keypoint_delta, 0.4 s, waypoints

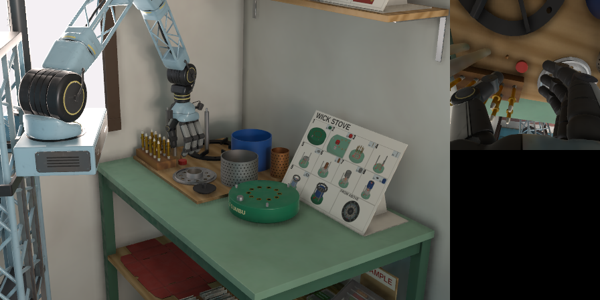R -153 831 2309, 0 100 0, 67 0 -74, 76, tips 0 -57 176, 30 42 178, 0 42 178, -30 43 178. Base. Camera 1717, 0 34 94, 100 -1 0

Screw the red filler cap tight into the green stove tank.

R497509506515500476487500523t500517500i500488500m500488500r500488500 B500500501
